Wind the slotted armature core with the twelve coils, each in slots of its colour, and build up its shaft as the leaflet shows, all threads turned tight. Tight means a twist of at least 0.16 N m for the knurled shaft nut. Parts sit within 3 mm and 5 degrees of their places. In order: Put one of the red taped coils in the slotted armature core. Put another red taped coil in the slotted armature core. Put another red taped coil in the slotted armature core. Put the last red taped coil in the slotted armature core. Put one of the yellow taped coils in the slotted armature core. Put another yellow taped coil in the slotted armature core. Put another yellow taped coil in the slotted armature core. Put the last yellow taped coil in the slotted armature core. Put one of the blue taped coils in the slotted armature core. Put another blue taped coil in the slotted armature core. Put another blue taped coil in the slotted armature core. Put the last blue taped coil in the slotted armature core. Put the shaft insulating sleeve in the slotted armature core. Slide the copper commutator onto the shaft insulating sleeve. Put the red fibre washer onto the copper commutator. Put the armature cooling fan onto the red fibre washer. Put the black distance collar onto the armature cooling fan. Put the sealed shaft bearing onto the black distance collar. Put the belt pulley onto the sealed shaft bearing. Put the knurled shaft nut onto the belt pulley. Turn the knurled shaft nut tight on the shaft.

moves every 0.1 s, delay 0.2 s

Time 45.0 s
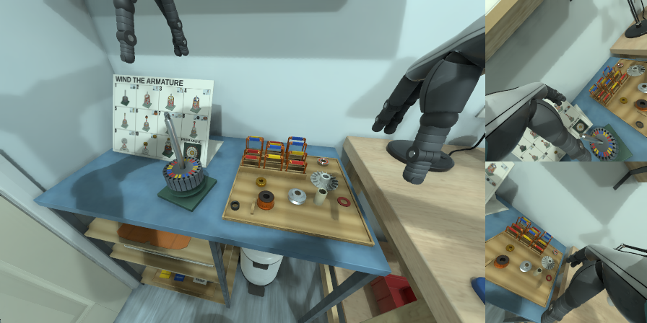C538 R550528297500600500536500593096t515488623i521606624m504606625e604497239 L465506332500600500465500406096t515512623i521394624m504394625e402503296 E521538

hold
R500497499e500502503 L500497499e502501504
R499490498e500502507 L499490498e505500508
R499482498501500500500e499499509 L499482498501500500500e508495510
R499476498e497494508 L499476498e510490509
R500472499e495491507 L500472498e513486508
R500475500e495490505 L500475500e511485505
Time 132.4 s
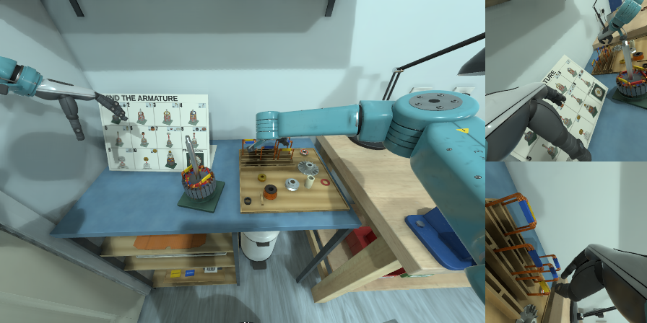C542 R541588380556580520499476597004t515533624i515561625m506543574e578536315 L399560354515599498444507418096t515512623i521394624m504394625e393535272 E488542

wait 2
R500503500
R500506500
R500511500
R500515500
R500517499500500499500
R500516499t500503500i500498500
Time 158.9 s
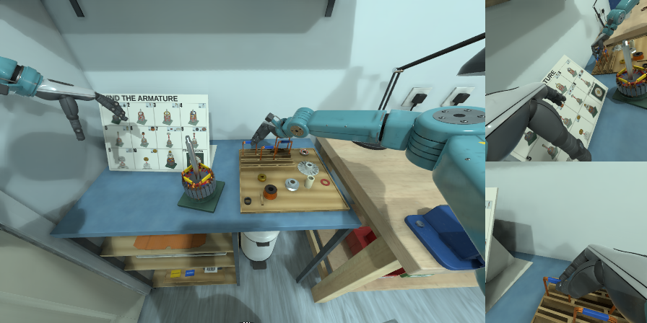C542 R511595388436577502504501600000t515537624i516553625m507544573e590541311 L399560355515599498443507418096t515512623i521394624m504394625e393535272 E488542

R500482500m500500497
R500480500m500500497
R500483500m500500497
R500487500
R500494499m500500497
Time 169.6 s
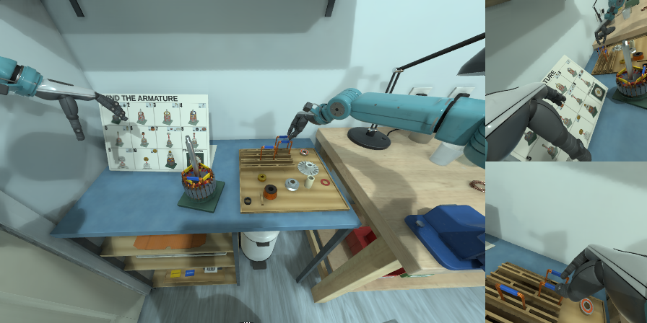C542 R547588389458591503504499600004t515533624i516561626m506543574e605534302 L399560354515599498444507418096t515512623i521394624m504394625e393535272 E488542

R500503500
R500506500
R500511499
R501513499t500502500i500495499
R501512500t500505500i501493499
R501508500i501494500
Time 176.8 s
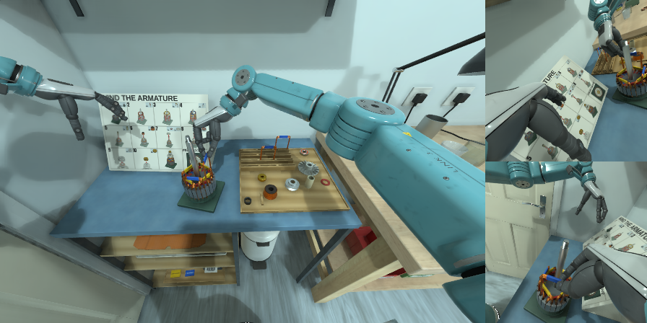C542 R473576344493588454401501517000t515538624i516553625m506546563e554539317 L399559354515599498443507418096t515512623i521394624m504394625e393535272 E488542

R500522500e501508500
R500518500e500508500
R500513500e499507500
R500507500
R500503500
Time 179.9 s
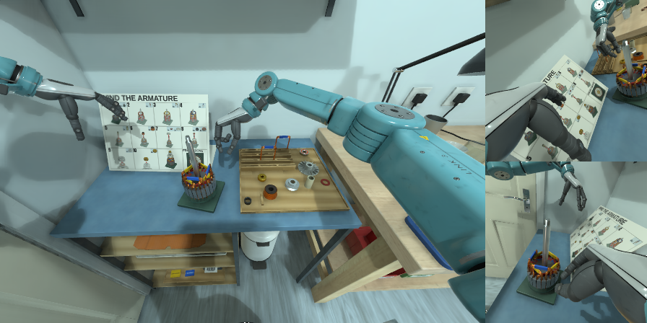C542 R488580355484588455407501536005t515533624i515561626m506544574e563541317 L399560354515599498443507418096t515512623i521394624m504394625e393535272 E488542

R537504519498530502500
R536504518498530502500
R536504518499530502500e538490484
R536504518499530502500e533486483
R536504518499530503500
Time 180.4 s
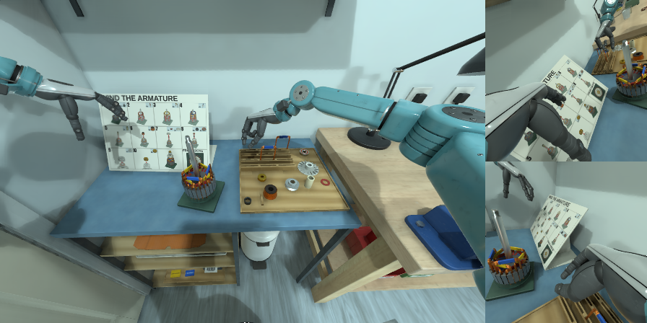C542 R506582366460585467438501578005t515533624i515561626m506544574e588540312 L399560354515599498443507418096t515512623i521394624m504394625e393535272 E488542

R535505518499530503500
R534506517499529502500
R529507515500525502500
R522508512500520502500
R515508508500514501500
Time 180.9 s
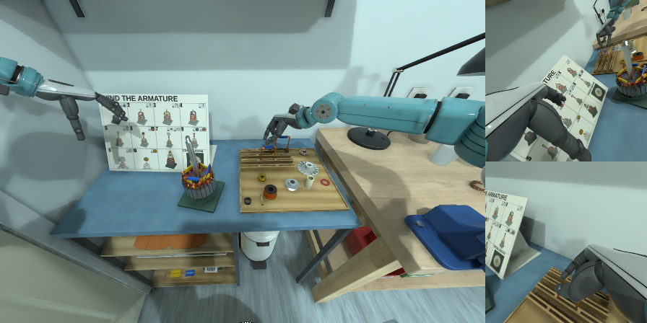C542 R524585376444583492486500599005t515533624i515561626m506544574e602534304 L399560355515599498444507418096t515512623i521394624m504394625e393535272 E488542

R508508504500508500500
R504506502500504500500e500499500
hold
R500501501
R500500500
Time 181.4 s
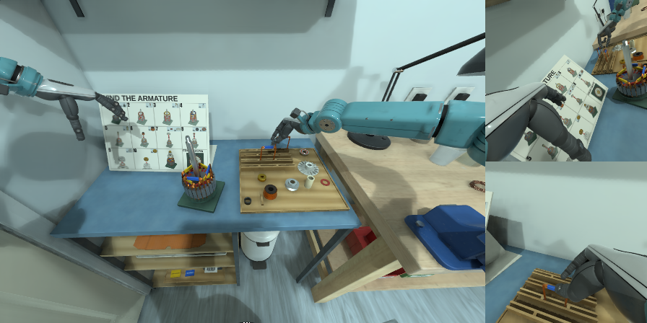C542 R529588380443582503505500600005t515533624i515561626m506544574e605533302 L399560354515599498443507418096t515512623i521394624m504394625e393535272 E488542

hold
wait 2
R500503500
R500507500
R500511500
R501514500t500502500i500497500
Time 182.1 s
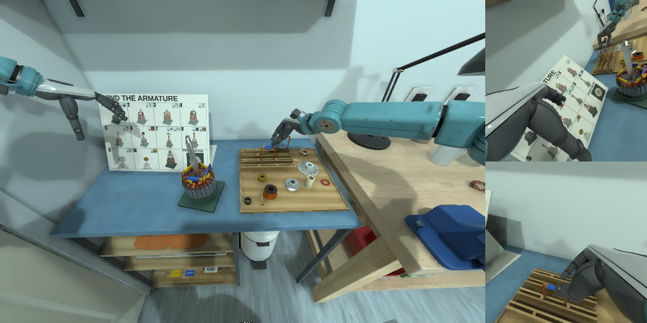C542 R530589380443582503505500600005t515533624i515561626m506544574e604533302 L399560354515599498444507418096t515512623i521394624m504394625e393535272 E488542

R501512500t500504500i501495500
R501508500i501495500
R500504500t500504500i501494500
R500502500t500504500i500494500
hold
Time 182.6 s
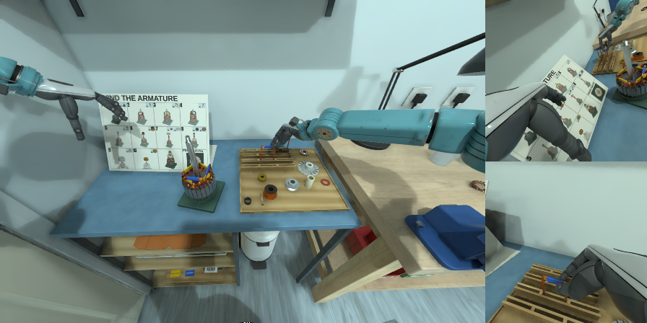C542 R530595380443582503505500600000t515536624i516556626m506544574e604535303 L399560354515599498444507418096t515512623i521394624m504394625e393535272 E488542

Rt500501500
R500498500t500505498i501494497m500500499
R500495500t501509497i502490496m500500497
R500490500t501511496i502490496
R500486500i502490496m500500497
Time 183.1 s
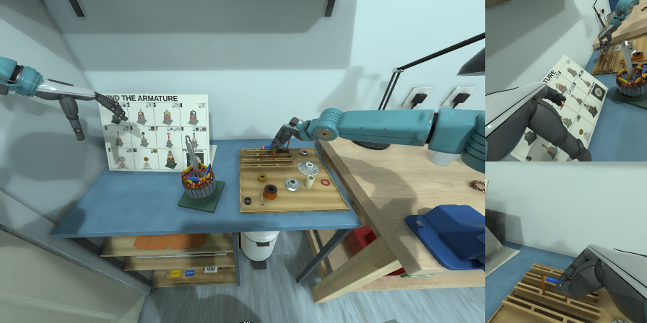C542 R530594380443582503505500600000t515537624i516553626m506544574e604536303 L399560354515599498444507418096t515512623i521394624m504394625e393535272 E488542

R500482500m500500497
R500480500m500500497e500490499
R500482500m500500497e500488498
R499487499e500493499
Rm500500497
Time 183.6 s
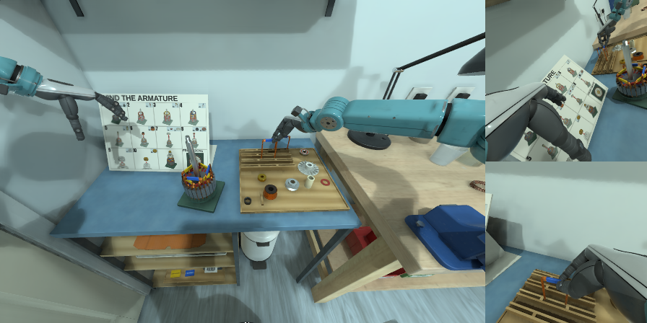C542 R530586380443582503505500600000t515538624i517553625m506544569e605532302 L399560354515599498443506418096t515512623i521394624m504394625e393535272 E488542

R500499500
hold
Rm500500497
R500499500
R498497500t501508498i501490497m500501498
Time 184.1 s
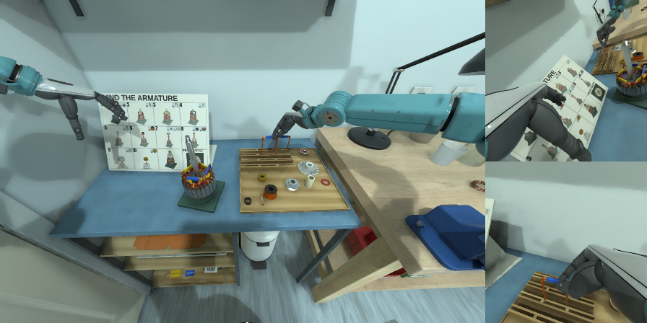C542 R530583380443582503505500600000t515538624i517553625m506544565e605530301 L399559354515599498443507418096t515512623i521394624m504394625e393535272 E488542

R495493498i501491497m500501499
R487488493499501500500
R477483489499503500500t502508497
R465480483500504500500i501492497
R457480479500504501500e483485508
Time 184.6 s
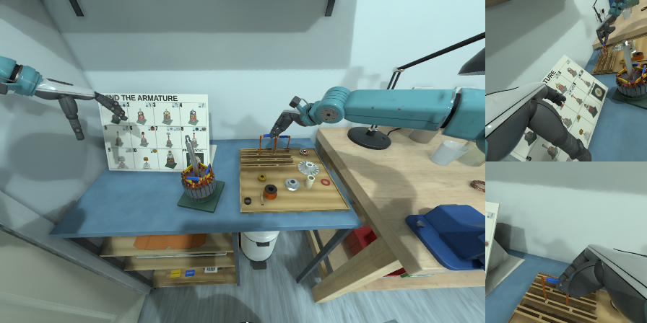C542 R526579378443582503506501600000t515538624i516553626m506545563e604529301 L399559354515599498443506418096t515512623i521394624m504394625e393535272 E488542

R451479476500505501500e476483511
R449480475500505501500t501507498e470482512
R448480475500505501500
R449481476499505501500
R450483476499504500500
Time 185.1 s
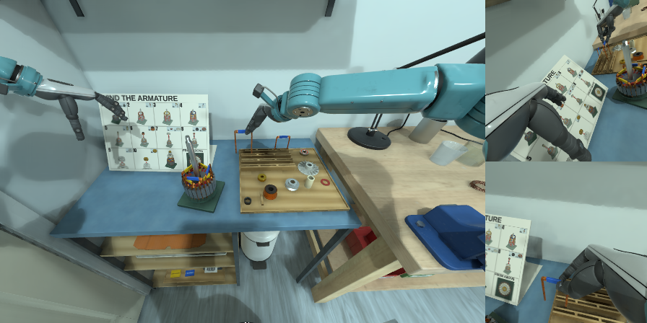C542 R502569366442581508514501599000t515538624i516553626m506545563e594521306 L399560354515599498444506418096t515512623i521394624m504394625e393535272 E488542

R452488477500504500500e458486508
R457494480500503501500e459489506
R462500483500502501500e464493504
R471504487e471500504
R479507492e478502503
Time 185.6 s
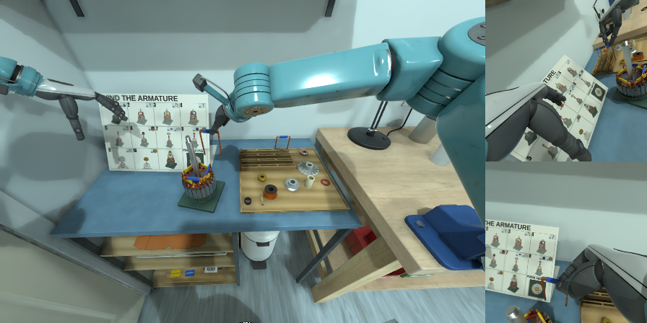C542 R477563354442581511521502598000t515538624i516553625m506545563e573514311 L399560355515599498444507418096t515512623i521394624m504394625e393535272 E488542

R487506495e488503502
R494505497 Le499499499
R498503499
hold
hold
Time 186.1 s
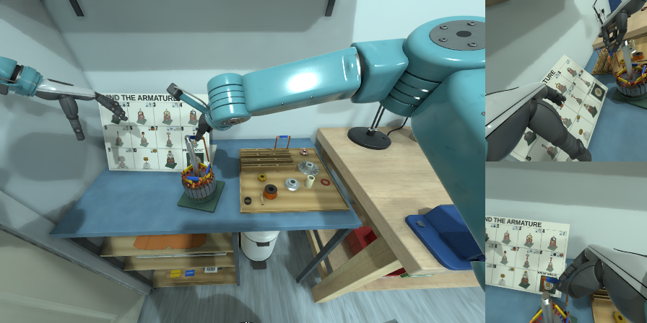C542 R469565351442581512522502598000t515538624i516553625m506545563e563515312 L399560354515599498443506418096t515512623i521394624m504394625e393535272 E488542

hold
hold
R500504501501499501500
R501509501502498501500
R501513501501498501500
R501513500
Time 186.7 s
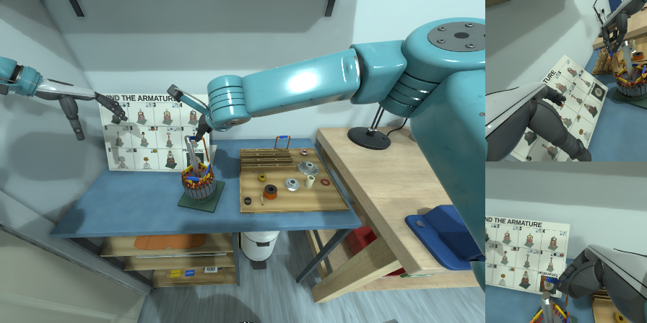C542 R469566351441580512521501598000t515538624i516553625m506545563e563515312 L399560354515599498444507418096t515512623i521394624m504394625e393535272 E488542

R500511498
R500508497
R500507497
R500505497
R499504498
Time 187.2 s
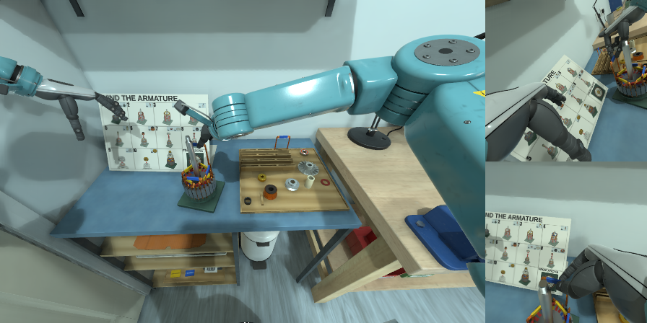C542 R469572350440579511520501598000t515538624i516553625m506545563e564519314 L399560354515599498443507418096t515512623i521394624m504394625e393535272 E488542

R499504498
R500505499
R500506500
Rt501508498i501493498
R500502500
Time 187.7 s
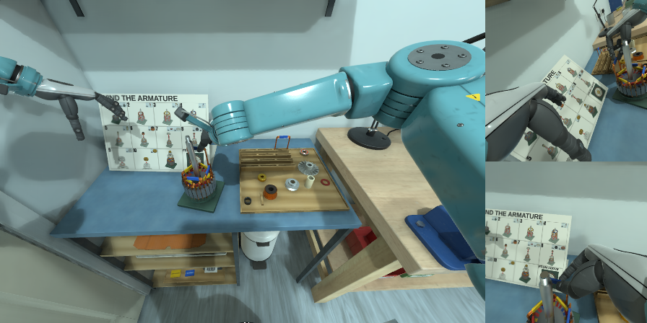C542 R469574349440580511520501598000t515538624i516553625m506545563e563520314 L399560354515599498444507418096t515512623i521394624m504394625e393535272 E488542

hold
hold
hold
R500504500
R500509500e498503501
R500516500e497507502
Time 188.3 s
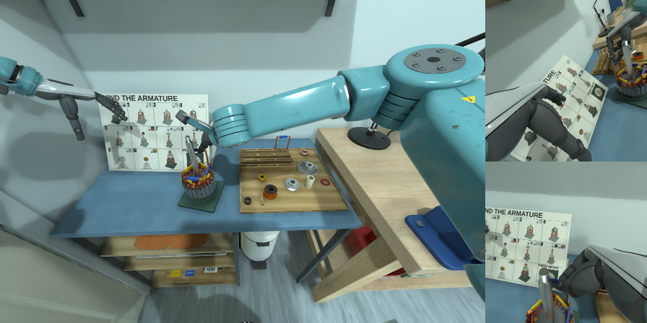C542 R469576349440580511520501598000t515538624i516553626m506545563e563521314 L399560354515599498444507418096t515512623i521394624m504394625e393535272 E488542

R500520500e497511503
R500521500e497512503
R500519500e497510502
R500512500
R500508499
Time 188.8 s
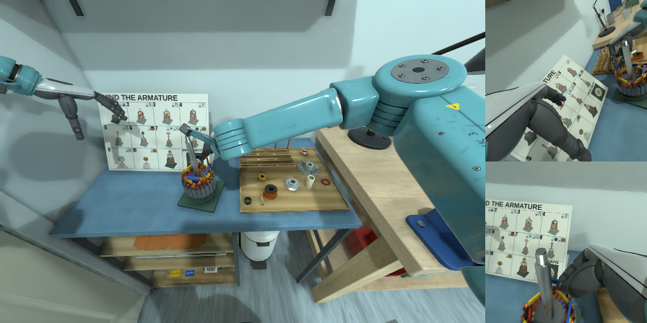C542 R469583349441580511520501598000t515538624i516553626m506545563e562525315 L399559354515599498443506418096t515512623i521394624m504394625e393534272 E488542

R500504500
hold
hold
hold
R500500500t501504499i501496499
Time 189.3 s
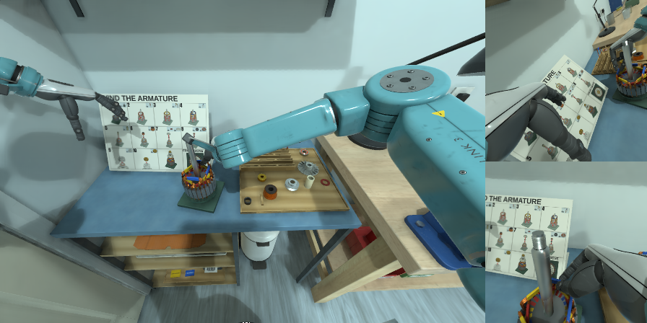C542 R469588350440580511520501598000t515538624i516553626m506545563e562528316 L399560355515599498444506418096t515512623i521394624m504394625e393535272 E488542

Rt500501500i500499500
Rt500499500i500501500
Rt500498500i500501500
Rt500498500i500503500
Rt500498500i499505500
Rt500495499i498514500m500499504
Rt501494499i498516499m500499506
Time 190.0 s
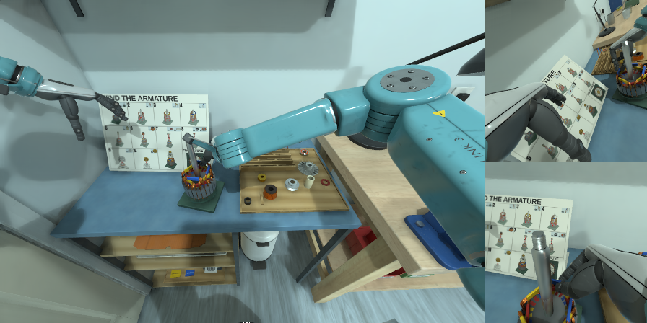C542 R469588349440580511520501598000t515535625i517553626m506545563e562528316 L399560355515599498444507418096t515512623i521394624m504394625e393535272 E488542

Rt501497500i499509499
Rt500501500i500500499
R500499500m500500502
R500498500m500500502
R501496501i500498500m500500502
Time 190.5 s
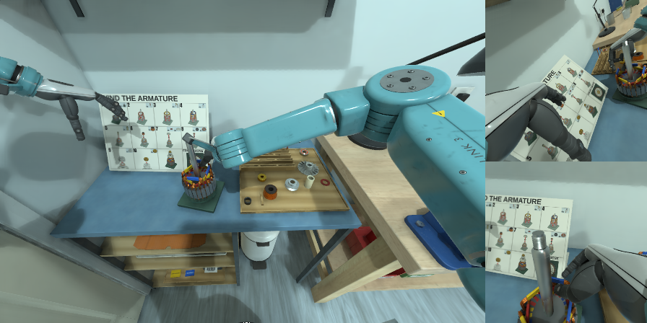C542 R469588349440580511520501598008t515531624i515564626m507544568e562528316 L399560355515599498444507418096t515512623i521394624m504394625e393535272 E488542

R502493501m500500502
R505489504m500500502
R509486509m500500502
R516487515500499498500m500500502
R525490521499499495500m500500502e519487495
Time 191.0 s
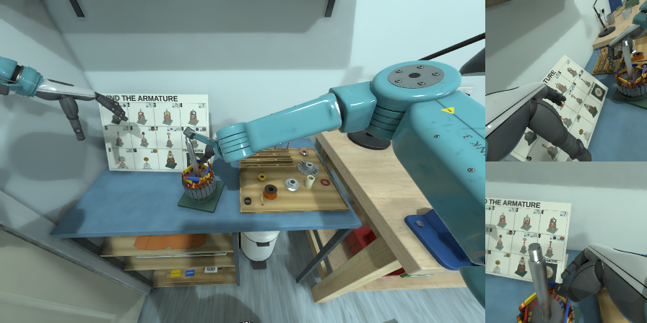C542 R470584351440580511520501598005t515532624i515561625m507544572e563526316 L399560355515599498444507418096t515512623i521394624m504394625e393535272 E488542

R533493526499499491500e518485494
R540495530499498487500e516486494
R544499532498497482500
R547500534498496478500
R549502534499496476500
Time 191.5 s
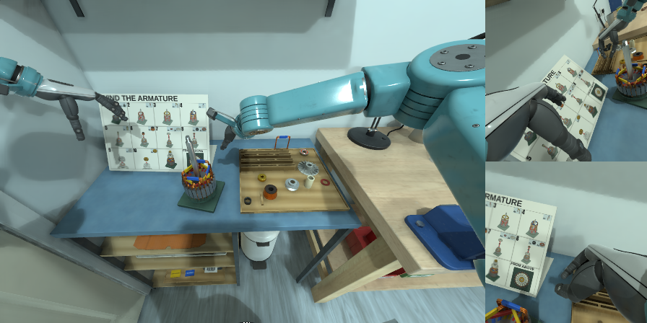C542 R487580364453588509517499599005t515533624i515561625m507544574e572520313 L399560355515599498444507418096t515512623i521394624m504394625e393535272 E488542

R550504534499496475500e499495498
R549504533499496475500e493496500
R549503533500496475500
R548504533500497476500
R547507532501497476500e492515506
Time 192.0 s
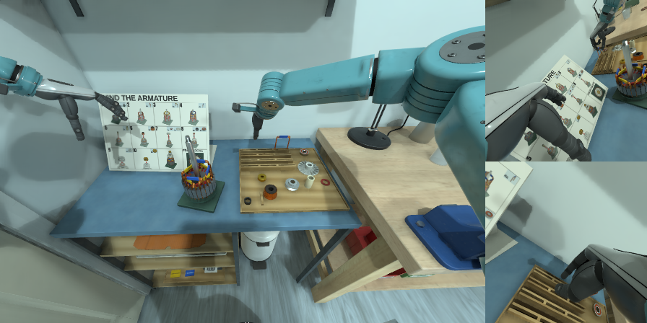C542 R514582381494600504508496600005t515533624i515561625m507544574e573517312 L399560354515599498443507418096t515512623i521394624m504394625e393535272 E488542

R541509528501497479500
R533510522501498483500e494518506
R522509515501499488500e497517504
R512508508501499493500e498511503
R505506504
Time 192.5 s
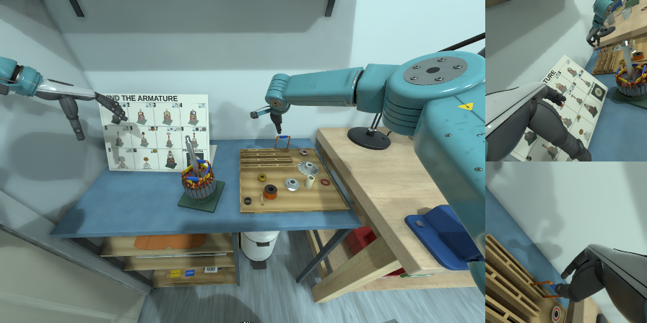C542 R537586396530595506502493600005t515533624i515561625m507544574e569524314 L399560354515599498444506418096t515512623i521394624m504394625e393535272 E488542

R501503501
hold
hold
hold
R500503500
R501507500
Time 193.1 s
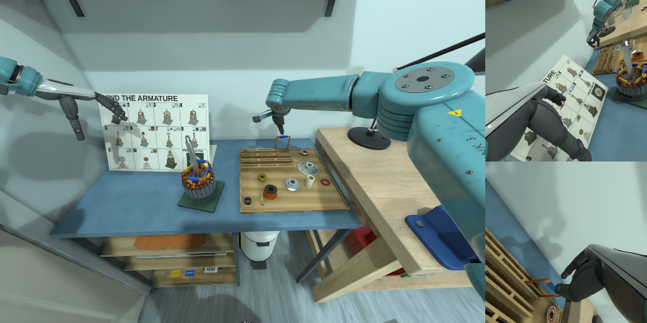C542 R539588398534594507501493600005t515533624i515561625m507544574e569527315 L399560354515599498444507418096t515512623i521394624m504394625e393535272 E488542

R501512500
R501514500t500501500i500497500
R500513500t500504500i501495500
R500509500i501495500
R500504500i501494500
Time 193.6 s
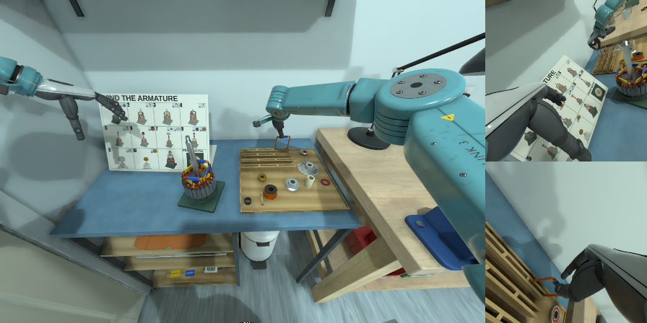C542 R540593398534594507501493600004t515533624i516560626m507544574e569529316 L399560354515599498443507418096t515512623i521394624m504394625e393535272 E488542

R500501500t500503500i500495500
Rt500503501i500495500
R500500500500500499500t500502500
R501498500t500502499i501495498
R501496500t501507497i502492497m500500498
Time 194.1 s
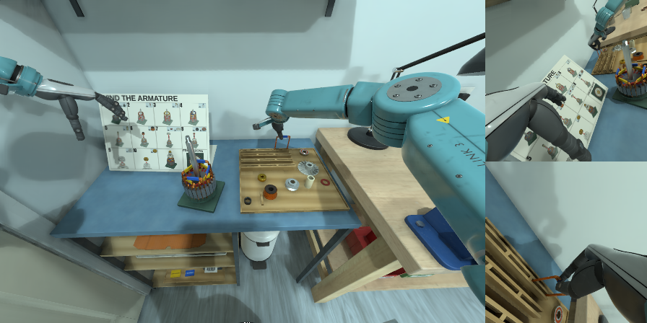C542 R540595398534594507501493600000t515537625i516554626m507544574e569530316 L399560354515599498443507418096t515512623i521394624m504394625e393535272 E488542

R500490500t501510496i502490496m500500497
R499485500
R500482500t501510497i501490497m500500497
R500481500i501490496m500500497
R500482500m500500497e500488497
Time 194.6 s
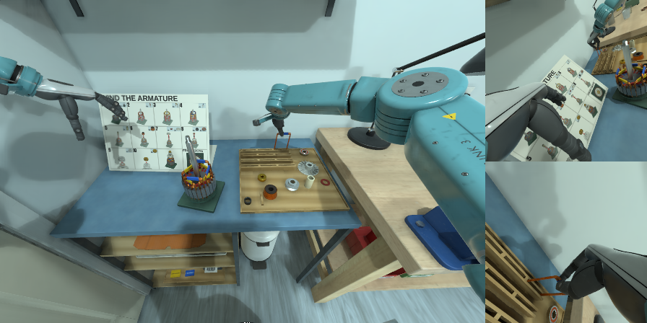C542 R540590398535594507501492600000t515537624i517552625m507544571e569529315 L399560354515599498444507418096t515512623i521394624m504394625e393535272 E488542

R500487500
R500493500m500500497
hold
hold
Rm500500497
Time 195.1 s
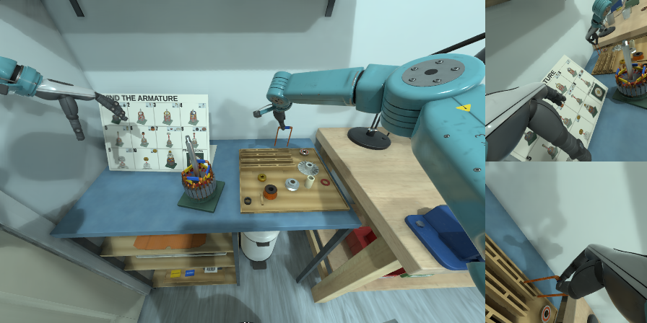C542 R540583398535594507501493600000t515537624i517552625m507544567e569524315 L399560354515599498444507418096t515512623i521394624m504394625e393535272 E488542

R499499500
R497497499500499500500t501509497i501491497m500501498
R494493497500498500500t501508497i501492497m500501499
R485488494500494500500
R473484490500489500500
R460482485501483500500t501507498
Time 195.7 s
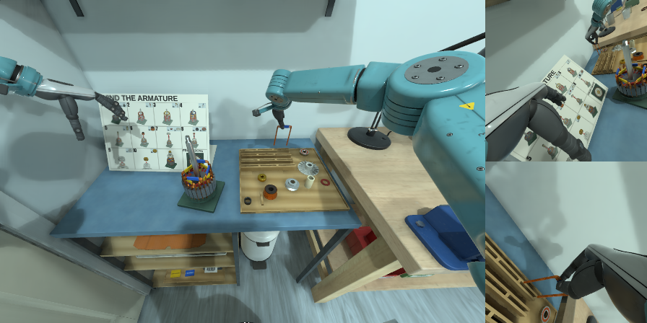C542 R538581397534594508499493600000t515538624i516552626m507545563e569524314 L399560354515599498444506418096t515512623i521394624m504394625e393535272 E488542

R450482481501480499500e494486497
R444482479501477499500i501493498e490487497
R442483478501476500500t501508498e488488497
R442483478501476500500e487492498
R442485478501476500500e483494499
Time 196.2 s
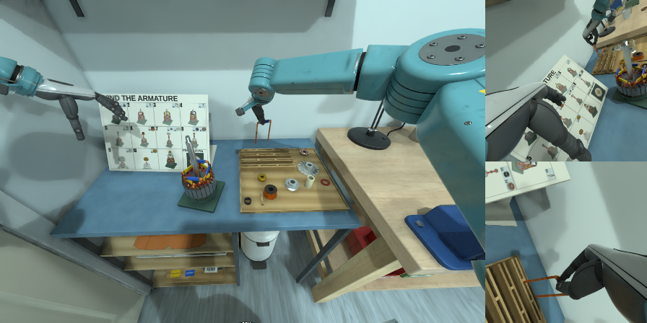C542 R514572388531593521465491593000t515537624i516552626m507545563e567518313 L399560355515599498444507418096t515512623i521394624m504394625e393535272 E488542

R442483478501476500500e480493498
R442483477501476500500
R442483478501476500500
R443483478501476501500
R446485477501477501500e475502498
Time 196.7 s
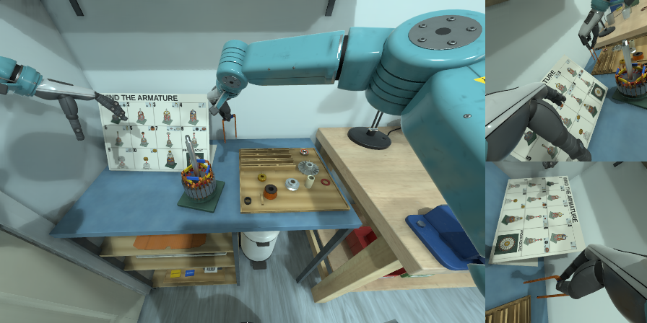C542 R482563376519592534428490569000t515538624i516553626m507545563e557514312 L399559354515599498443506418096t515512623i521394624m504394625e393535272 E488542

R450488475501478500500e474501497
R456493470501479500500
R464499464501481501500
R475503459501483501500
R484507456500485501500
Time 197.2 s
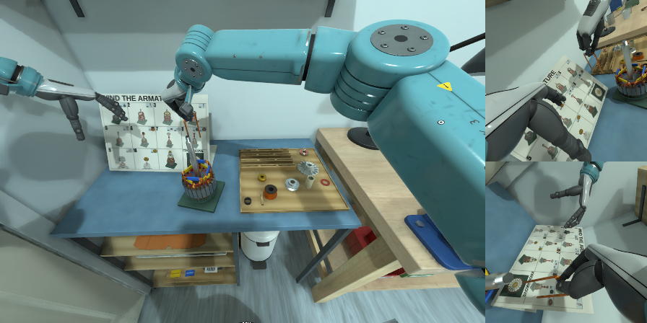C542 R455557362504592540407489534000t515538624i516553626m507545563e545515311 L399560355515599498444507418096t515512623i521394624m504394625e393535272 E488542

R494511459500489501500e509496501
R500512465500492501500e511494500
R506512474500495500500
R508512482499497500500
R508508490
